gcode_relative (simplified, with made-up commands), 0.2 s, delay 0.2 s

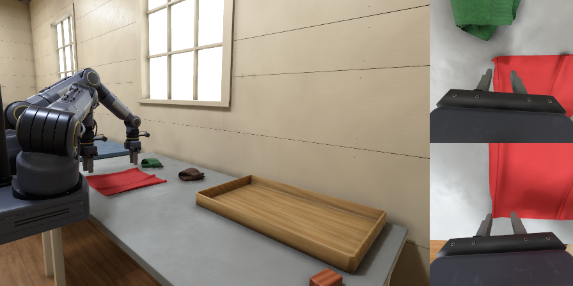R 331 351 855, 0 0 -100, 13 -99 0, 41. L 573 352 856, 0 0 -100, -12 -99 0, 41. Base. Camera -101 -921 1208, 71 68 -17, 70 -72 3

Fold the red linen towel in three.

T1 G91 G1 X5.6 Y-41.7 Z3.3 A0.1 B0.1 C15.6 S62.3
T2 G91 G1 X-5.5 Y-42.1 Z3.8 A0.0 B0.0 C-15.6 S61.5
